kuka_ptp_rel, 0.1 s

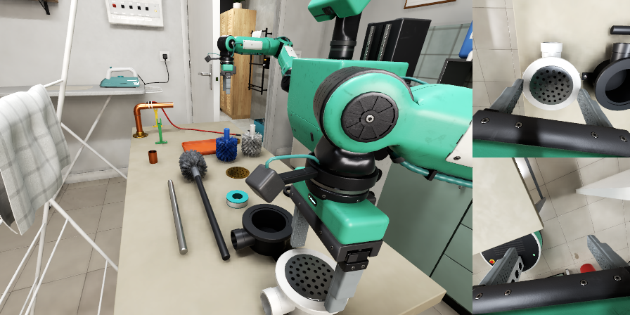R joints 26 112 -12 127 -65 89 -151, 355 -455 972, 0 0 -100, 0 -100 0, 110. L joints 93 101 -82 122 -85 99 -157, 365 531 888, 1 0 -100, 3 -100 0, 86. Torso joints 473. Camera 511 723 1139, -17 -89 -41, -99 17 3

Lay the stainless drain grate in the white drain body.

L: PTP_REL {A1 0.65, A2 -0.58, A3 1.85, A4 -0.58, A5 1.17, A6 2.23, A7 0.24}
